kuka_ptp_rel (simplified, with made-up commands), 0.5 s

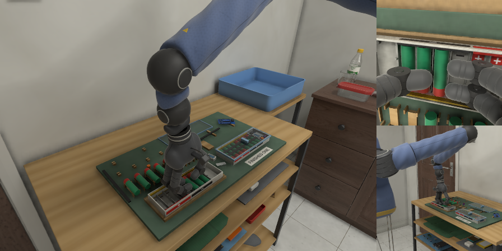R joints 109 15 -122 113 -71 7 96, 644 -57 34, 0 -21 -98, 4 98 -21, 15, tips 0 -20 158, 15 18 160, -15 18 160. Torso joints 638. Base. Camera 288 308 520, 61 -61 -50, -70 -71 1

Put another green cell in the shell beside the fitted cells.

PTP_REL {A1 0.66, A2 9.50, A3 1.76, A4 -2.59, A5 7.92, A6 1.49, A7 -9.89}
GRIP(15.6)
SET_base({forward 0.1, left -0.1, turn_left -0.05})
